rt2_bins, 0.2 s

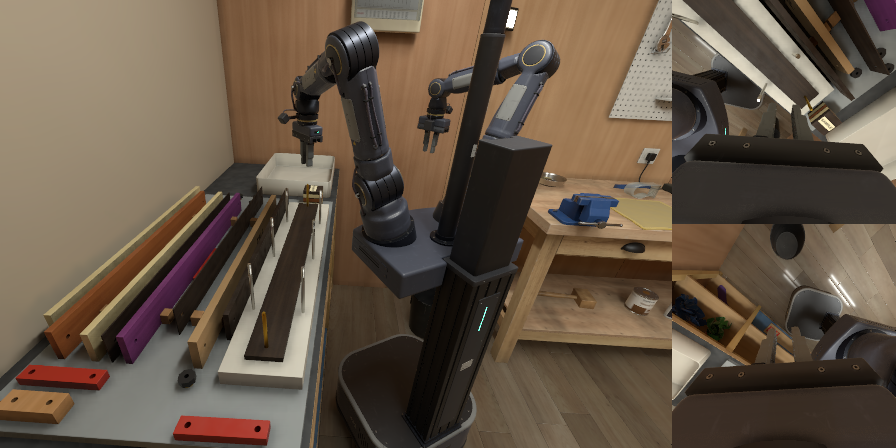R 341 -220 271, 0 1 -100, -94 -34 0, 21. L 340 301 271, 0 0 -100, 98 17 0, 21. Base. Camera -620 682 590, 78 -41 -47, -44 -90 4

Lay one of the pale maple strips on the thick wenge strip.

0 128 128 128 128 128 128 206 129 150 128 128 128 132 199 128 128 128
